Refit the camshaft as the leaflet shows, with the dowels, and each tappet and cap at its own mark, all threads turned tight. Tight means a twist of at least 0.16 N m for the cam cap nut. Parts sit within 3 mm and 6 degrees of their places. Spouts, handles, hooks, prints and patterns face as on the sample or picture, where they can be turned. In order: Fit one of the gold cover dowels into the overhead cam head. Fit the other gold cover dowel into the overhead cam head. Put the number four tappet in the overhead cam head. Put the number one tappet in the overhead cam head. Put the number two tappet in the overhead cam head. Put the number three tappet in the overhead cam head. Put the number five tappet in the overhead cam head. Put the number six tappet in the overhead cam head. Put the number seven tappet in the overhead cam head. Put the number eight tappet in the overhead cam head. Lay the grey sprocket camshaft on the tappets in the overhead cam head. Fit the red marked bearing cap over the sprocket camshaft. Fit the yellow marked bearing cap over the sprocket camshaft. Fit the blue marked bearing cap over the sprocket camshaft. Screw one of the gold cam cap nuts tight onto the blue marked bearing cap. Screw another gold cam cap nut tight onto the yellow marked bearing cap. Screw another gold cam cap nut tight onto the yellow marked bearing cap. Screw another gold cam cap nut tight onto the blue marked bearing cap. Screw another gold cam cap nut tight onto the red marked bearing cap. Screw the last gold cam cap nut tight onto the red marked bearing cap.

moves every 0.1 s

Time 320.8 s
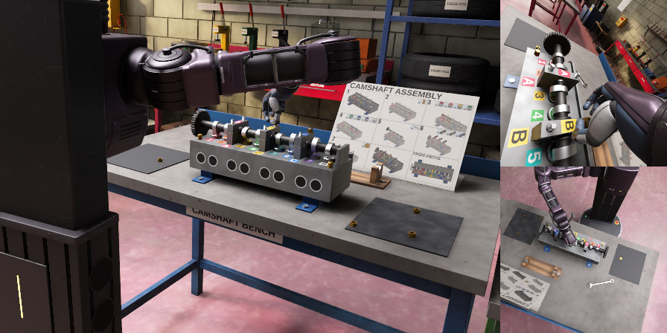C518 R517569562500600500464500593010t515523591i514555592m505536562r492534555l482533549e540517477

R514500491t501501500
R518500502t499500500
R520500504
R518501509i499498499
R505502518
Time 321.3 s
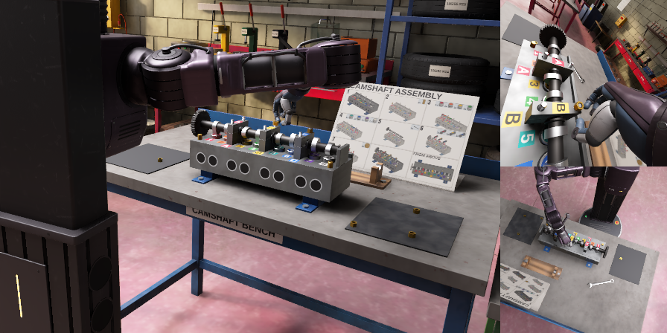C518 R525569563500600500464500593010t515524591i514556592m505536562r492534555l482533549e541519475

R490500520i500497499
R482499509i500499500
R481498497
R479499495
R482499490t506501499
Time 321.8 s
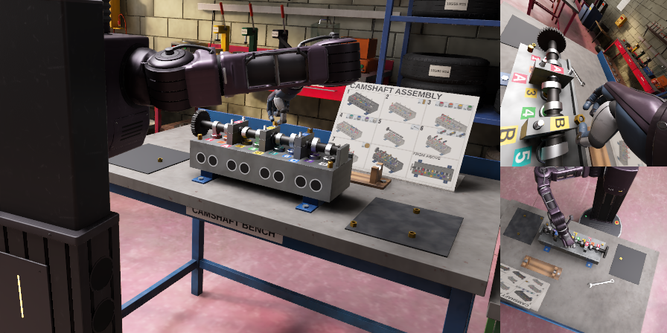C518 R520569566500600500465500594012t508521592i514555592m505536562r492534555l482533549e540518480

R490500481t509503499e503499482
R504500481t506504498
R514500492t501501500
R518500504t499500500
R518500510t498499500
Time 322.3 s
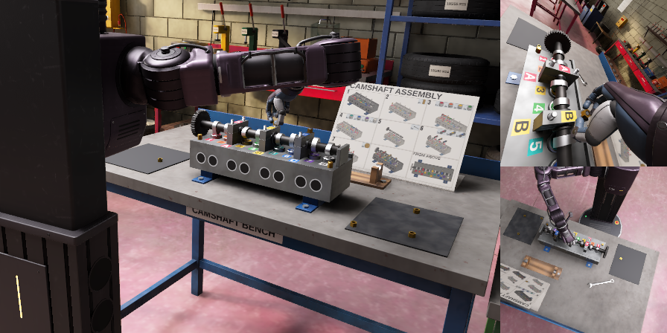C518 R520569561500600500464500593010t516524591i515557592m505536562r492534555l482533549e541518475

R519501509
hold
hold
hold
R498499500
